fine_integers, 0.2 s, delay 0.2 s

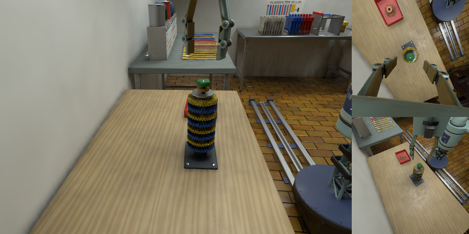R 836 299 400, 0 0 -100, -80 60 0, 100. Camera 876 1003 561, 6 -87 -49, -100 -6 -2
83620,29906,40032,-13957,28094,-11,9972

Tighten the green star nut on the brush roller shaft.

done
